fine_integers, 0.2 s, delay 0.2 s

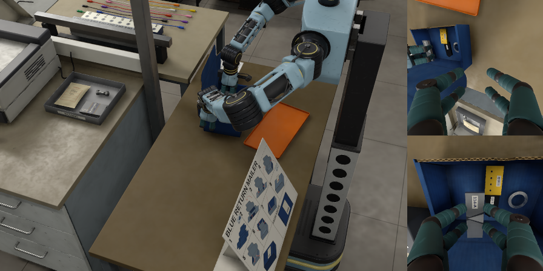R 414 -82 91, 6 -6 -100, -5 100 -7, 23, tips 18 -20 130, 19 20 131, -19 19 131, -19 -20 130. L 404 191 196, 14 -42 -90, 2 91 -42, 35, tips 19 26 131, 19 -26 131, -19 -26 131, -19 26 131. Base. Camera -50 1432 1491, 25 -64 -72, -94 -33 -4
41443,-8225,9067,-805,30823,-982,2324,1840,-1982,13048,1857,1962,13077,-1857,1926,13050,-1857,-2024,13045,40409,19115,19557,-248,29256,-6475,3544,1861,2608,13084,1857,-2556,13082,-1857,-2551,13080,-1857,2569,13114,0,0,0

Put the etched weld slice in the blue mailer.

42808,-9615,3010,-801,30760,-1010,832,1839,-506,12516,1857,-455,12046,-1857,-282,12071,-1857,235,12110,40435,19130,19540,-246,29244,-6491,3541,1861,2626,13088,1857,-2587,13088,-1857,-2653,13089,-1857,2600,13120,0,-6,1
